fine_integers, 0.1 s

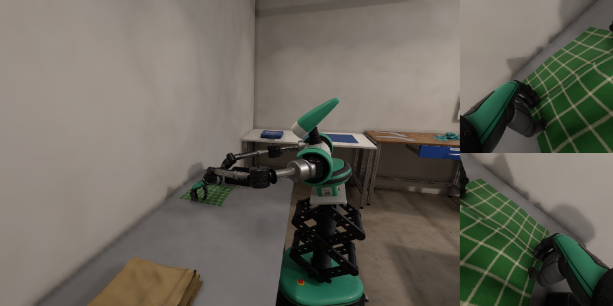R 700 60 15, 0 1 -100, 100 2 0, 26, tips 15 30 123, 21 72 125, 4 71 125, -12 68 122, -27 70 109. L 701 287 15, 1 0 -100, -100 -1 -1, 40, tips 15 -21 124, 21 -75 125, 4 -77 125, -13 -74 122, -28 -75 109. Base. Camera 23 1377 681, 38 -88 -29, -92 -40 -1
69989,6022,1457,-22000,-22361,-146,2631,1538,3016,12325,2057,7151,12519,406,7142,12456,-1240,6793,12171,-2737,7043,10940,70130,28740,1464,-22275,22037,-72,4026,1515,-2057,12383,2095,-7478,12499,414,-7687,12470,-1257,-7358,12181,-2763,-7544,10921,0,0,0

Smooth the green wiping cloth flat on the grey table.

70029,6002,927,-21974,-22323,-47,149,1688,4851,11759,2058,6081,12304,406,6532,12350,-1243,6785,12173,-2737,6893,10940,70169,28825,757,-22296,22067,10,194,1777,-5042,11520,2046,-5870,12195,414,-6767,12325,-1257,-7078,12181,-2763,-7265,10922,-4,-6,-1
